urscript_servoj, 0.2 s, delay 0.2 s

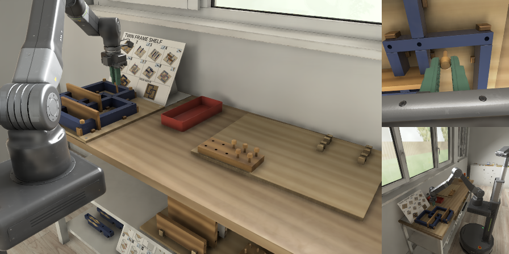R joints -38 52 66 0 62 38, 575 320 139, 0 -1 -100, 1 -100 1, 15. Torso joints 475. Base. Camera -284 -813 609, 69 58 -44, 64 -77 0
servoj([-0.6643, 0.9098, 1.1570, -0.0035, 1.0780, 0.6593])
rq_move(219)
set_torso([0.475])
set_base([0.000, 0.000, 0.0000])

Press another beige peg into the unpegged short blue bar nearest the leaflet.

servoj([-0.7670, 1.0510, 0.9082, 0.0003, 1.1816, 0.7599])
rq_move(255)
set_base([0.000, 0.000, -0.0005])
